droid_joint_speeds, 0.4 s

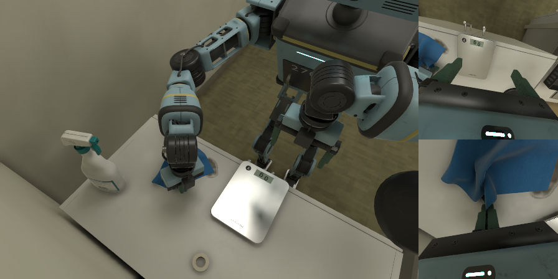R joints 111 22 -77 62 72 -92 -25, 665 -190 827, 8 -4 -100, -89 44 -9, 2. L joints 142 20 -90 91 -70 96 -107, 495 53 1022, 0 0 -100, 0 100 0, 110. Torso joints 341. Camera 879 51 1528, -48 -32 -82, -55 84 -1

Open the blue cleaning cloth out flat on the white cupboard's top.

[0.04, -0.15, -0.14, 0.13, -0.43, 0.05, 0.70, 1.00, 0.00, 0.00, 0.00, 0.00, 0.00, 0.00, 0.00, 0.00, 0.000]
